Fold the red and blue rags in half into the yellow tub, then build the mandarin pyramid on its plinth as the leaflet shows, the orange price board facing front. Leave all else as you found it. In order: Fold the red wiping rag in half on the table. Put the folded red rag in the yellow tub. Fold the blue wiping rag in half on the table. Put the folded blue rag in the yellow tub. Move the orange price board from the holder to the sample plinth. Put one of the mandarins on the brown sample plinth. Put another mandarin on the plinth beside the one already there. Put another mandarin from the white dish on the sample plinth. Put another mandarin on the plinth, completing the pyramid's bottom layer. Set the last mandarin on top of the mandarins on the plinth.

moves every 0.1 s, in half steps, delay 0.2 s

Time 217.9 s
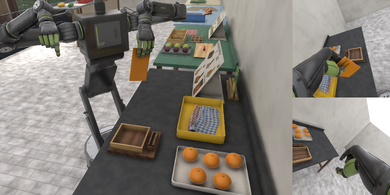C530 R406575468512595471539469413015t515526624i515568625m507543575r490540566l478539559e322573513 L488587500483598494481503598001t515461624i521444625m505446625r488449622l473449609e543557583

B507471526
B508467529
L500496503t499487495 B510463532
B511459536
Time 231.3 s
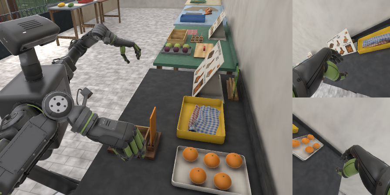C530 R489605353531595496595469490015t515526624i515568625m507543575r490540566l478539559e409603304 L478605532530595507408531478042t515482625i521425625m504425625r488425621l472422609e392602571

Rt500491502i501511502m499501511
Rt500478502i503524502m498513533
Rt500468499i507531499m497541546
Rt500472497i506523497m501560536
Ri505514497m502543517
Rm502526502
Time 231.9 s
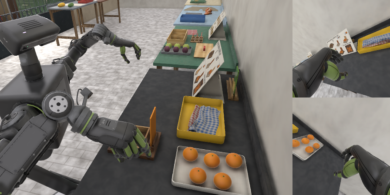C530 R489605353531595496595469490054t515505626i519592627m504557610r490540566l478539559e409603304 L478605532530595507408531478042t515482625i521425625m504425625r488425621l472422609e392602571

Rm501509499
Rt500499500
hold
R508504509t500511501i500488501m500488500
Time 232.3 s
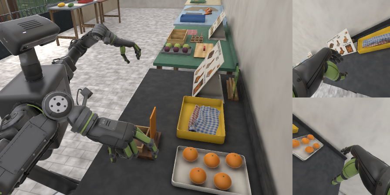C530 R489605353531595496595469490096t515489623i524606624m506605626r490540566l478539559e409603304 L478605532530595507408531478042t515482625i521425625m504425625r488425621l472422609e392602571

R519516523498496504500t500513501
R536528541498492507500t500506502i500496501m500501500
R552540558496490508500t500506502i500500501m500501501r500500499
R559548570496490508500t500498500i500497500m500496500r499500500
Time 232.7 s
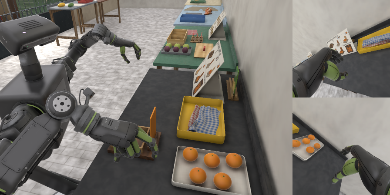C530 R491607355530595496595470491086t515495624i523596626m506597625r490540566l478539559e412602304 L478605531530595507408531478042t515482625i521425625m504425625r488425621l472422609e392602571

R562552573498488510500i500498499m500496499
R562552573496488511500t500498498i500499499m500496499
R560550575496488511500t500501499i500499500m500498500
R560550575496488508500t500503499r501500500
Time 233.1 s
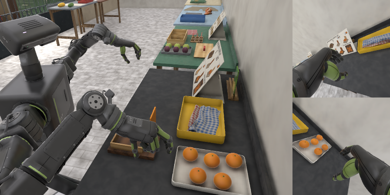C530 R503617370523597496597477500082t515498625i523594626m506595625r490540566l478539559e429598309 L478605532530595507408531478042t515482625i521425625m504425625r488425621l472422609e392602571

R561550572496488508500t500506501i500496500m500496500
R561552572498488510500t500515501i500492500m500492499r500500497l501501498
R562550573498488510500t500500501i500501500m500501500r499500500l501500500
R562550573496488508500t500496499m500503500r500500501
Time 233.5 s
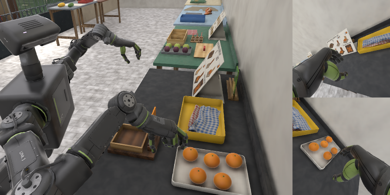C530 R516629386515599495598485509077t515501624i523592626m506593625r490540566l478539559e448597319 L478605532530595507408531478042t515482625i521425625m504425625r488425621l472422609e393602571

R559550573496488508500
R558550571496488508500t500497499m500501500
R557546567498488507500
R548538556499490506500
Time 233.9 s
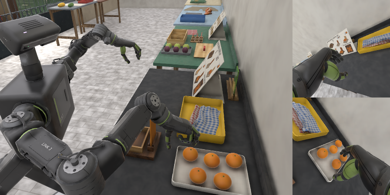C530 R529641403508599493598494519076t515502625i523593626m506592625r490540566l479539559e463600334 L479605532530595507407531478042t515482625i521425625m504425625r488425621l472422609e393602571

R536528541498492504500 L497498497502500499500
R520514522
R506504508
R499498498502500499500
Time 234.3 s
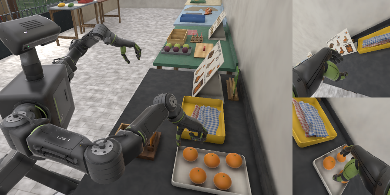C530 R540651416502600491596500526077t515501624i523593626m506593625r490540566l479539559e472603349 L479606532530595507408531478042t515482625i521425625m504425625r488425621l472422609e392602571

hold
hold
hold
R500498497
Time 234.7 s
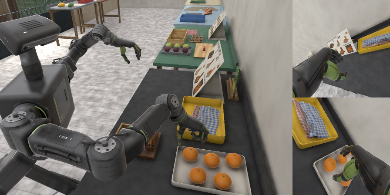C530 R541652418503600492596500527077t515501624i523593626m506593625r490540566l479539559e473604350 L478605532530595507408531478042t515482625i521425625m504425625r488425621l472422609e392602571

R501498494
hold
hold
hold
R500520500t500504500m500498500
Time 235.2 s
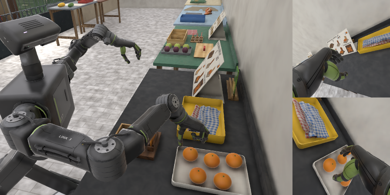C530 R541652417503600492596500527077t515501624i523593626m506593625r490540566l479539559e473604350 L479606532530595507408531478042t515482625i521425625m504425625r488425621l472422609e392603571

R503542503t501511501i500496500m500495500r500501498l500500499
R503554503t500505500i500499500m500498500r500500499l500501500
R500556503t500510500i500495500m500495500r500500498l500501498
R498552501t500502500m500495500r500500501l500500501
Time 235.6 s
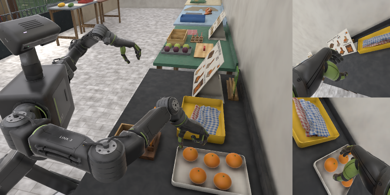C530 R541656418503600491596500527071t515505624i523592626m506591625r490540566l479539559e473606351 L478606532530595507408531478042t515482625i521425625m504425625r488425621l472422609e392603571

R499540498t500503500m500495500
R499520498t500503500i500496500m500495500
R499506498t500498500m500495500
Ri500496500m500495500
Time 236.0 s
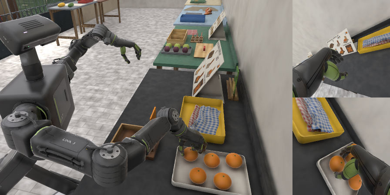C530 R541668418502600492596500527060t515511625i523587626m506585625r490540566l479539559e473612352 L479606532530595507408531478042t515482625i521425625m504425625r488425621l472422609e392602571

Ri500496500m500501500
Ri500496500m500501500
Ri501500500m500499500
Rt500508499i500497499m500495499r500500499l500500499
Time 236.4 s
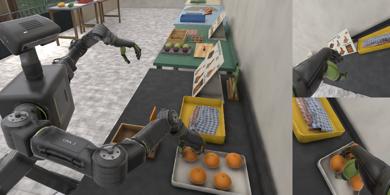C530 R542669418503600492596500527058t515509625i523583626m506582625r490540566l479539560e473612352 L479606532530595507408531478042t515482625i521425625m504425625r488425621l472422609e392602571

Rt501517498i499493499m500491498r500500497l500500497
Rt501522497i499489499m500489498l501500497
Rr500500497
R499494498t501522497i499487499m500488498r500500497l501501498
R499478498m500488498l501500498
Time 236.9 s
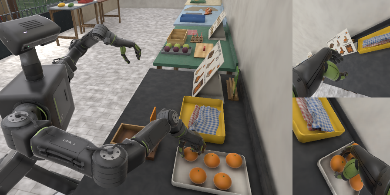C530 R541669418503600492596500527053t515513624i524582625m506579625r490540564l479539557e473612352 L479606532530595507408531478042t515482625i521425625m504425625r488425621l472422609e392602571

R499456498t502522497r500500497l500500498
R499434498t502523496l500500498
R497418500r500500497l500500498
R496404498
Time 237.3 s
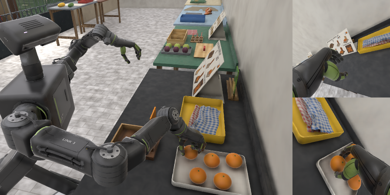C530 R542665418503600491596500527051t515513624i524580625m507577625r491540561l479539555e473610351 L479606532530595507408531478042t515482625i521425625m504425625r488425621l472422609e392603571

R496394498r499501498l500501498
R499388498
R497390500
R496390498r500501499l500501499
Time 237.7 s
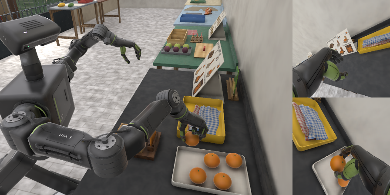C530 R542645418503600492596499527051t515513624i524580625m507577625r490540558l479540553e473601351 L479606532530595507408531478042t515482625i521425625m504425625r488425621l472422609e392603571

R497390497
R496390498
R490392500r500502499
R468404505502502499500
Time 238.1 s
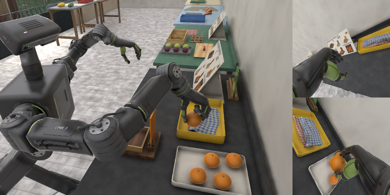C530 R542621418503600492596500527050t515513624i524580625m507577625r490542557l478541551e473589354 L479606532530595507408531478042t515482625i521425625m504425625r488425621l472422609e392603571

R443420513502504496500
R418450520501506494500
R402480525501508494500
R395496526501510492500
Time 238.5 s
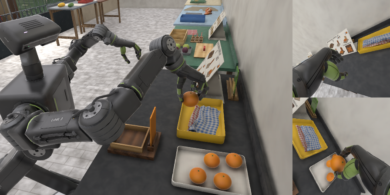C530 R535600420504600492597498525050t515513624i524580625m507577625r490543556l478541551e470579357 L479606532530595507408531478042t515482625i521425625m504425625r488425621l472422609e392602571

R393500527501510492500
R393500527502510493500
R393500530502510496500
R393506530502508496500e488464520
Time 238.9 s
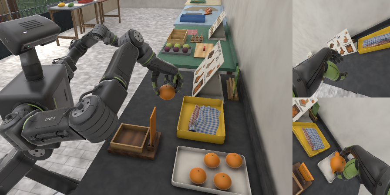C530 R513598426510599492598492519050t515513624i524580625m507577625r490543556l478541551e467574353 L479605532530595507408531478042t515482625i521425625m504425625r488425621l472422609e392602571

R399516528502508493500e474444519
R418546520501508494500e478452520
R443576513e499486521
R472596507500502500500
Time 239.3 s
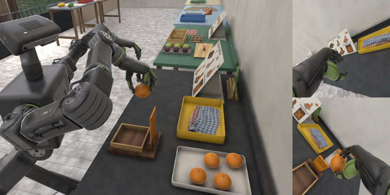C530 R491599433515599493598486512050t515513624i524580625m507577625r490543556l478541551e464566356 L479606532530595507408531478042t515482625i521425625m504425625r488425621l472422609e393603571

R493604501
R502606499
R502606499
R499600498
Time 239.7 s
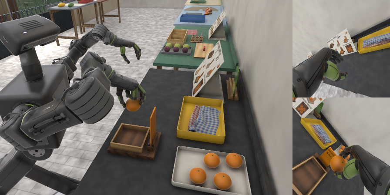C530 R483619434517598492598484509050t515513624i524580625m507577625r490543556l478541551e466568360 L478605532530595507408531478042t515482625i521425625m504425625r488425621l472422609e393603571

R499592498
R499568498
R499542498
R497522497
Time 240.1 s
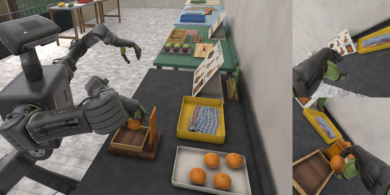C530 R483642435516598492598484510050t515513624i524580625m507577625r490543556l478541551e473579364 L478605532530595507408531478042t515482625i521425625m504425625r488425621l472422609e393603571

R497510497
hold
hold
R499498498
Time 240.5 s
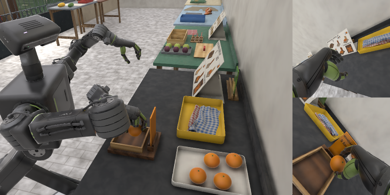C530 R483648434516598493598484510050t515513624i524580625m507577625r490543556l478541551e474583365 L478605532530595507408531478042t515482625i521425625m504425625r488425621l472422609e393603571

hold
R500500497
R500514497
R499528496500498500500i500489499m499488497
R497538497
R499540496
